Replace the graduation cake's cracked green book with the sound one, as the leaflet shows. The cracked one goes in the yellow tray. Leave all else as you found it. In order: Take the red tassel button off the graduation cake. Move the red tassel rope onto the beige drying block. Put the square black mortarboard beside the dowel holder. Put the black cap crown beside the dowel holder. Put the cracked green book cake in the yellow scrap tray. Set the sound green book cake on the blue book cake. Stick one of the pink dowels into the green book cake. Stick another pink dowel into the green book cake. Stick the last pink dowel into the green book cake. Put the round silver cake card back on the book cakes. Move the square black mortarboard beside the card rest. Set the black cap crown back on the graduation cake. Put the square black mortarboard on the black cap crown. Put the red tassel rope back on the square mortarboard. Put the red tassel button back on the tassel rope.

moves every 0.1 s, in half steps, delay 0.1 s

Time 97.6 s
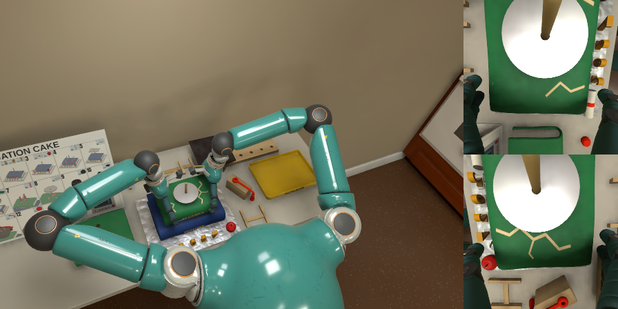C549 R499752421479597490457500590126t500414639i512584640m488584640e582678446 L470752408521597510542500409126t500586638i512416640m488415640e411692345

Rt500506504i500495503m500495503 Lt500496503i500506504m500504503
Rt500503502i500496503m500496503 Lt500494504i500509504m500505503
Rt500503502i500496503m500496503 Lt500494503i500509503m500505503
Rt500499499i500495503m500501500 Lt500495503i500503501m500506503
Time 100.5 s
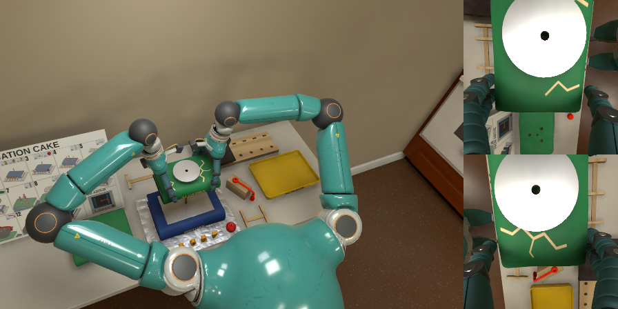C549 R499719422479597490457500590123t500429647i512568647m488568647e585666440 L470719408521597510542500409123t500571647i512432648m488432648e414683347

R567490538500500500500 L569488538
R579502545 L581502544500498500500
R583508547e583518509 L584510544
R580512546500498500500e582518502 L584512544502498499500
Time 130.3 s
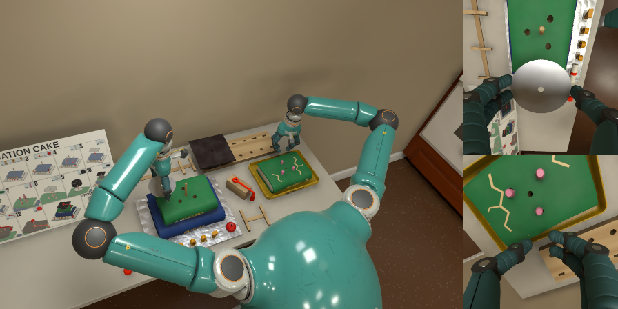C549 R575755483500600500400500495021t500480645i512519646m488519646e648693466 L464724404500600501543501410078t500550646i512454647m488454647e441685336

L405498448
L405498448
L412496451499500498500
L422498457
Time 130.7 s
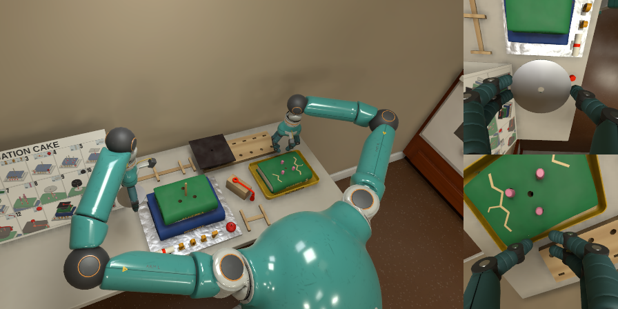C549 R575755483500600500400500495021t500480645i512519646m488519646e648693466 L446723394500600501543501410078t500550646i512454647m488454647e441688322

L441498468
L459498476
L478498489
hold
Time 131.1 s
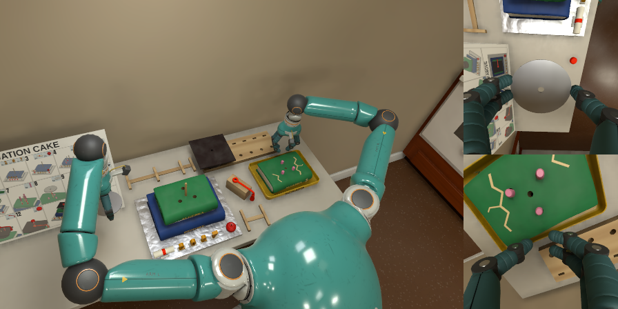C549 R575755483500600500400500495021t500480645i512519646m488519646e648693466 L429722385501600501543500410078t500550646i512454647m488454647e442689316

L501500502499500503500
hold
hold
R502512481
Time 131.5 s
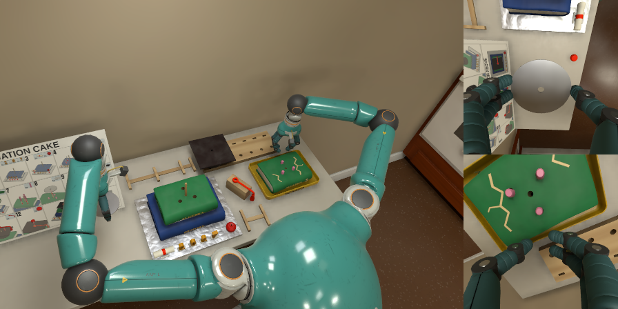C549 R575755483500600500400500495021t500480645i512519646m488519646e648693466 L428722384499600500543500410078t500550646i512454647m488454647e442689316

R503524462
R504528460
R501528468
R502528483
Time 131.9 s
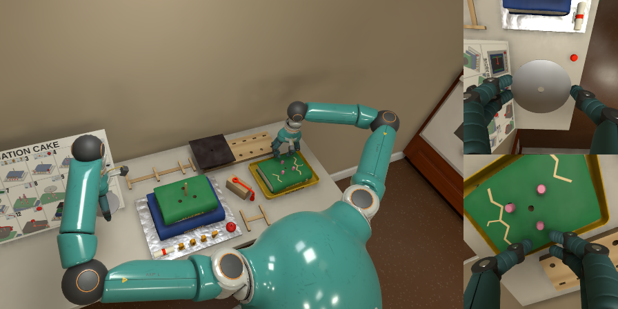C549 R576759477500600501400500495021t500480645i512519646m488519646e649694466 L428722384499600500543501410078t500550646i512454647m488454647e442689316

R500524496
R500514500
hold
hold
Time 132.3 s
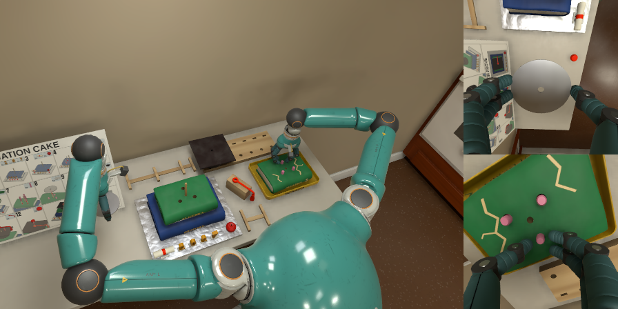C549 R576764475500600501400500495021t500480645i512518646m488519646e649695466 L428722384499600500543501410078t500550646i512454647m488454647e442689316

Rt500504500i500497500m500497500
Rt500505500m500496500
Ri500496500
Rt500499500i500496501m500496501
Ri500496500m500496500
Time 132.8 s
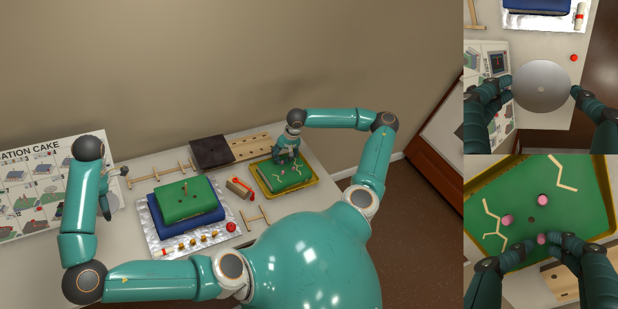C549 R576764475501600500400501495017t500483646i512516646m488516646e649695466 L428722384499600500543501410078t500550646i512454647m488454647e442689316

Ri500496500m500495500
Rt500503499i500499499m500499499
Rt500506498i500498499m500498499
hold
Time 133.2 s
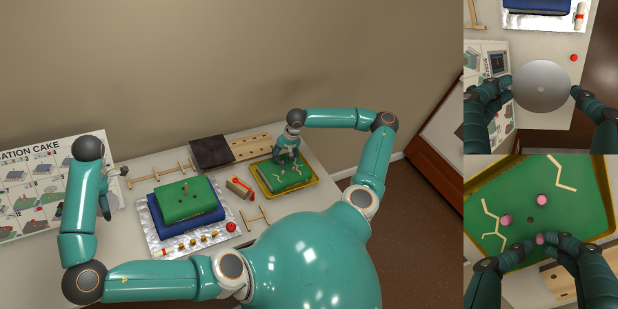C549 R576764475501600500400501495012t500483645i512512646m488512646e649695466 L428722384499600500543501410078t500550646i512454647m488454647e442689316

Rt500504499
hold
hold
hold
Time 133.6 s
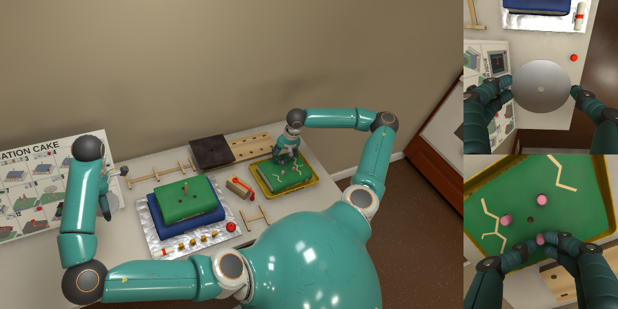C549 R576764475500600500400501495007t500487644i512512646m488511646e649695466 L428722384499600500543501410078t500550646i512454647m488454647e442689316

hold
R500492500
R500482500
R500470500i500498500
R500462500
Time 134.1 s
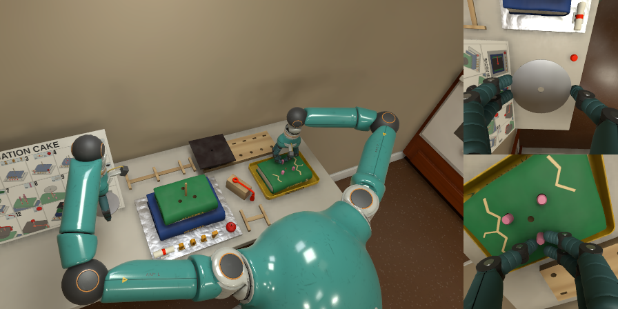C549 R576762475500600500400500495007t500487644i512512646m488511646e649695466 L428722384499600500543501410078t500550646i512454647m488454647e442689316

R500456500
R499454498t500502500m500499500
R500452500i500498499
R497454499
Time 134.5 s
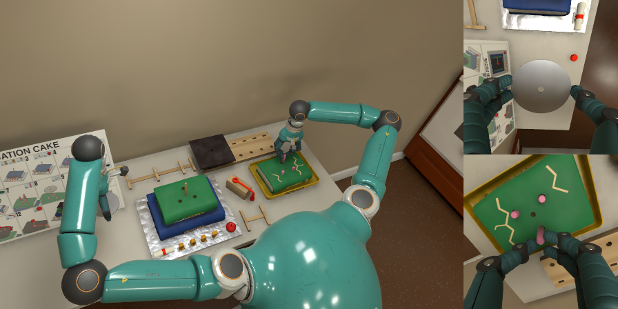C549 R576753475500600500400500495007t500487644i512511646m488511646e650692465 L428722384499600500543501410078t500550646i512454647m488454647e442689316

R481464490i500497499m500499500e483482502
R460474480500502500500
R438480467
R422482457t500502499m500499500
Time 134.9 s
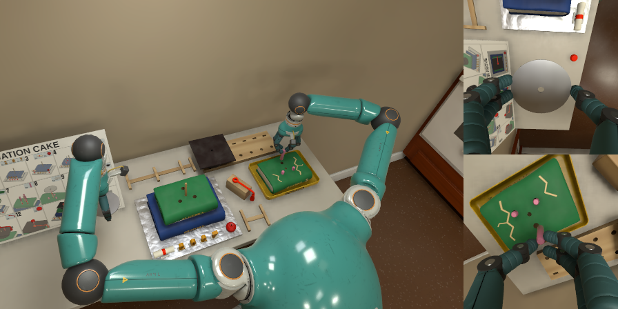C549 R572744473500600500400500495006t500488645i512511646m488510646e646689465 L429722384499600500543501410078t500550646i512454647m488454647e442689316

R413482453
R410482452500502500500e409478511
R409480450
R409480450t500502500
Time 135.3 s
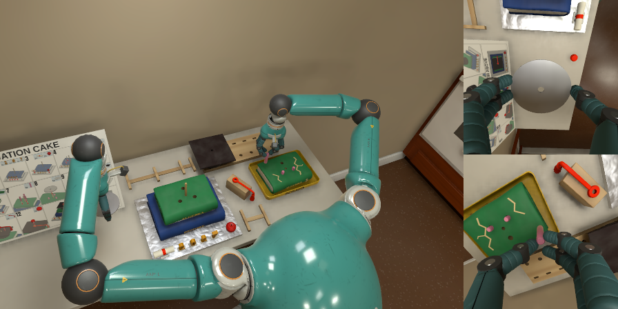C549 R553740463501600500400501496005t500488644i512511646m488509646e627685469 L428722384499600500543500410078t500550646i512454647m488454647e442689316

R409482450
R410480452501502502500e406480483
R410480452i500496499
R409480450m500499500
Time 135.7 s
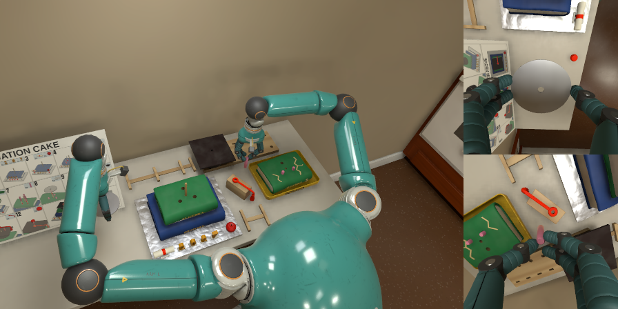C549 R533736452501600501400501497005t500488645i512511646m488509646e605682467 L428722384499600500543500410078t500550646i512454647m488454647e442689316

R409482450
R412482451t500503499e411488458
R412480451501502502500e413486450
R411480449e415492445
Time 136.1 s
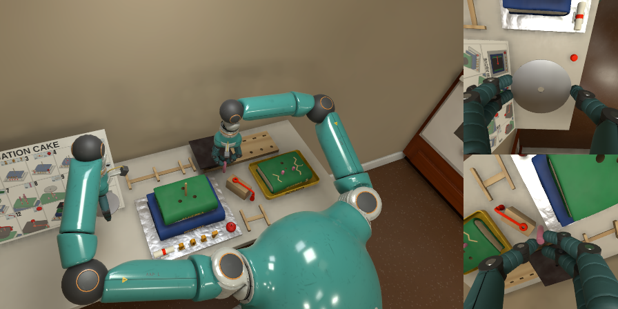C549 R516732442501600500400501497004t500488645i512511646m488508646e585679460 L428722384499600500543500410078t500550646i512454647m488454647e442689316

R410482452e414498439
R411482454e417500431
R418482455500502500500e426504426
R428486461e432508425
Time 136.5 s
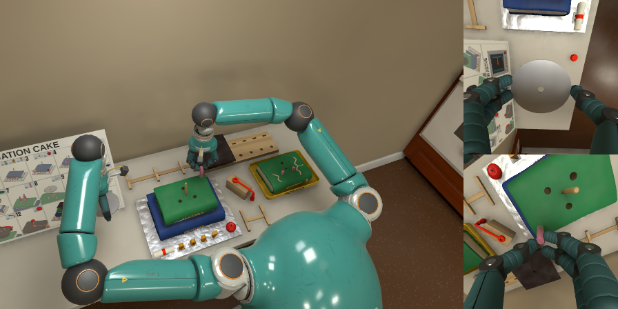C549 R493727430501600501400501498004t500489645i512511646m488508646e565678445 L428722384499600500543501410078t500550646i512454647m488454647e442689316

R447494471e452510442
R463500481e473510460
R482500491e487502480
hold
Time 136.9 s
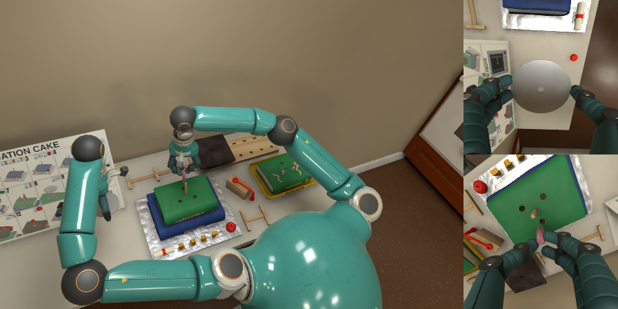C549 R481726423501600500400501499004t500489645i512511646m488508646e553680432 L428722384499600500543501410078t500550646i512454647m488454647e442689316

hold
hold
hold
R500520500
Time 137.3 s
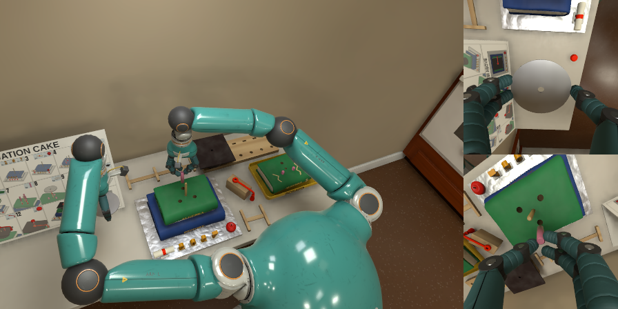C549 R481726422501600501400501499004t500489645i512511646m488508646e553680431 L428722384499600500543501410078t500550646i512454647m488454647e442689316

R502536499
R502538499
R500530500
R500524500
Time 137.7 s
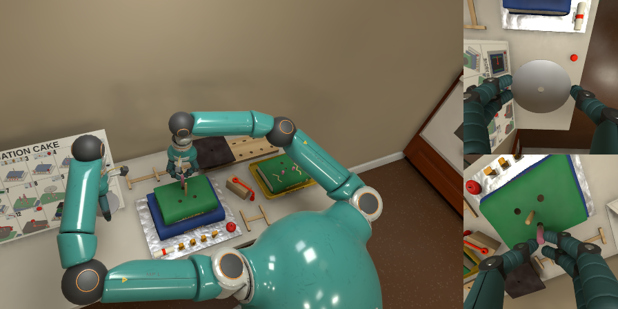C549 R481732422501600501400501499004t500489645i512511646m488508646e553683434 L428722384499600500543501410078t500550646i512454647m488454647e442689316

R500516500
R500510500
hold
hold
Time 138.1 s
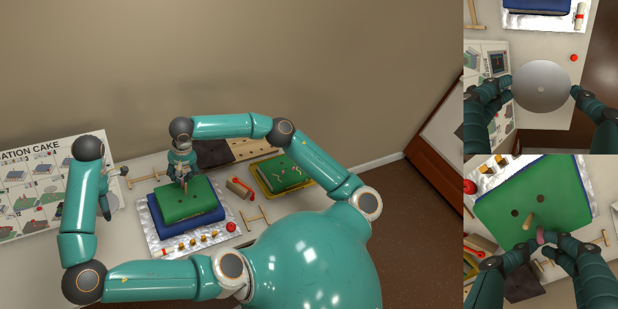C549 R481736422501600501400501499004t500489645i512511646m488508646e553685435 L428722384499600500543501410078t500550646i512454647m488454647e442689316

hold
R503512501
R504526503
R504534503
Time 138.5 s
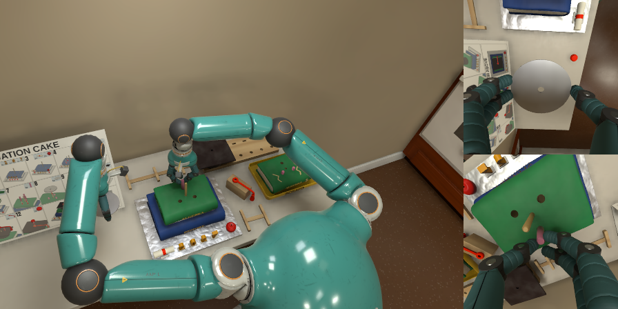C549 R481737422501600501400501499004t500489645i512511646m488508646e554685435 L428722384499600500543501410078t500550646i512454647m488454647e442689316

R501532502
R501526502
R500518500
R500510500
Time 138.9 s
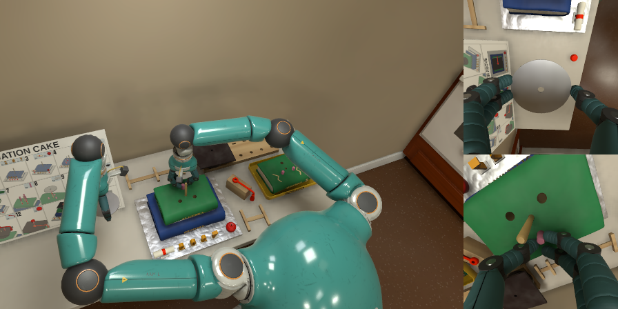C549 R481744423501600501400501499004t500489645i512511646m488508646e554688438 L428722384499600500543501410078t500550646i512454647m488454647e442689316

hold
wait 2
Rt500501500i500498499
R500498500t500499500i500499500
R500496500t500498500i500502500m500502500
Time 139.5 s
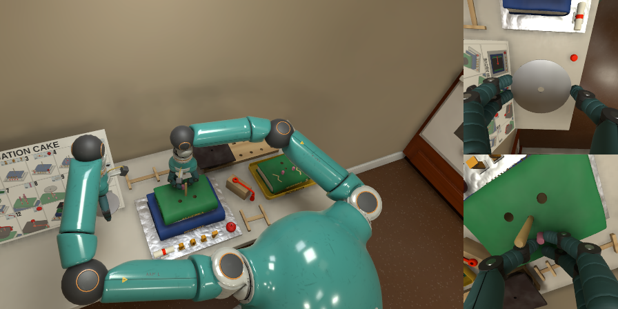C549 R481745423501600501400501499004t500488645i512511646m488508646e554689438 L428722384499600500543501410078t500550646i512454647m488454647e442689316

R500492500t500497500i500503500m500503500
R500474500t500496500i500504500m500505500e503482492
R500454500t500495500i500506500m500508500e503474487
R500440500t500495500m500508501e503472485
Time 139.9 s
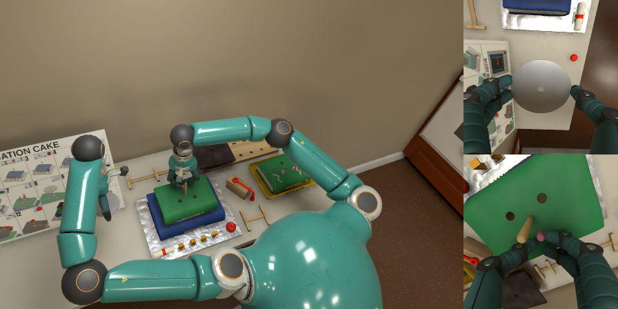C549 R481742423501600500400501499010t500485645i512514647m488510645e554687437 L428722384499600500543500410078t500550646i512454647m488454647e442689316

R502436499e502470483
R506440503e504472487
R516448510
R546478524500502500500 L500500500
